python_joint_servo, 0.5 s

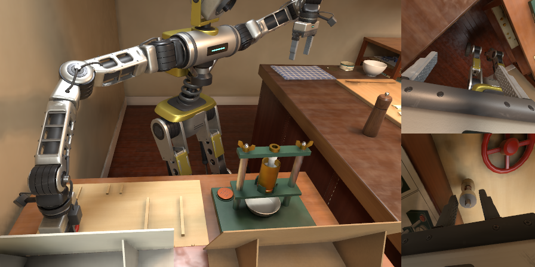R joints 101 92 -132 57 -72 64 -89, 250 -698 83, 0 0 -100, -77 64 0, 41. L joints 137 63 -103 119 -57 105 -122, 318 256 411, 0 0 -100, 0 -100 0, 110. Torso joints 431. Base. Camera 775 -802 703, -57 63 -54, 72 69 5
right.servo_j([1.765, 1.605, -2.308, 1.003, -1.262, 1.116, -1.545])
right.gripper.move(0.041)
left.servo_j([2.395, 1.104, -1.800, 2.073, -0.999, 1.838, -2.136])
left.gripper.move(0.110)
torso.move(0.431)
base.move(0.000, 0.000, 0.000)

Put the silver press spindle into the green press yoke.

right.servo_j([1.761, 1.602, -2.311, 1.001, -1.257, 1.111, -1.546])
right.gripper.move(0.019)
